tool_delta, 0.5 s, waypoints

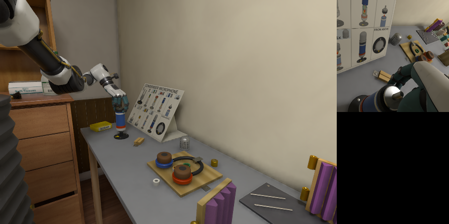R -255 244 949, 1 100 0, 90 -1 -43, 45, tips 14 16 124, 24 76 126, 6 76 126, -10 43 56, -22 42 51. Base. Camera 402, 0 26 97, 100 -2 0

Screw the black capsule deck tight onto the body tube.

R499499499501499510485t502515498i499492499m500492498r500500500l500500500 B500500500
